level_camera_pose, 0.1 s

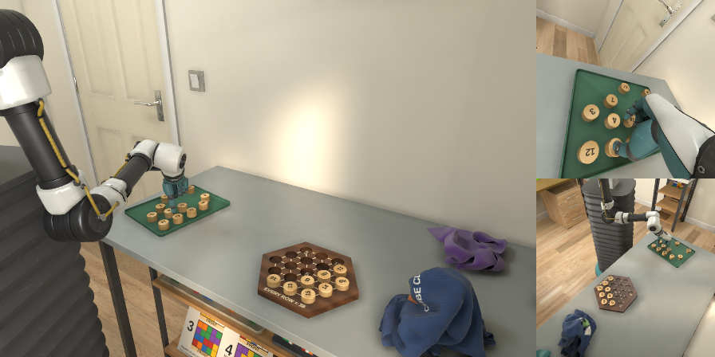R -309 526 1005, 0 100 0, -26 0 97, 29, tips 15 17 125, 16 77 126, 6 43 74, -10 40 66, -21 39 59. Base. Camera 1359, 0 40 92, 100 1 0
R423632501500600500474500597029t500500500i500500500m500500500r500500500l500500500 B500500500

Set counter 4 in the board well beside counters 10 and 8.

R419632504500600501468500595029t499500500l500501500
